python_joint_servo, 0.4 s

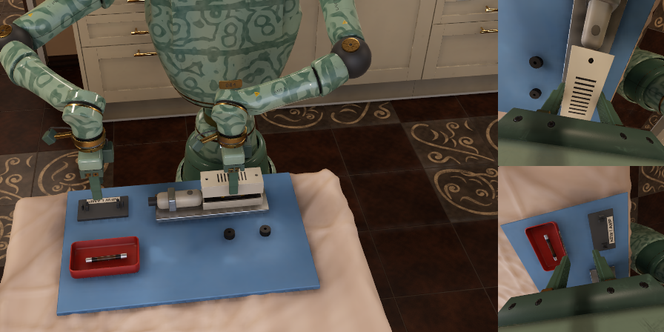R joints 65 60 -69 102 107 -105 -16, 456 -337 918, 0 -1 -100, -100 1 0, 42. L joints 79 6 -100 86 101 -93 21, 412 -32 860, -1 0 -100, -100 2 1, 56. Torso joints 355. Base. Camera 1635 -178 1949, -75 11 -65, 15 99 0
right.servo_j([1.133, 1.046, -1.205, 1.786, 1.862, -1.839, -0.279])
right.gripper.move(0.042)
left.servo_j([1.377, 0.099, -1.743, 1.507, 1.768, -1.621, 0.361])
left.gripper.move(0.056)
torso.move(0.355)
base.move(0.000, 0.000, 0.000)

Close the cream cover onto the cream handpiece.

right.servo_j([1.133, 1.046, -1.206, 1.786, 1.861, -1.839, -0.278])
right.gripper.move(0.043)
left.servo_j([1.370, 0.096, -1.744, 1.500, 1.761, -1.616, 0.357])
left.gripper.move(0.051)
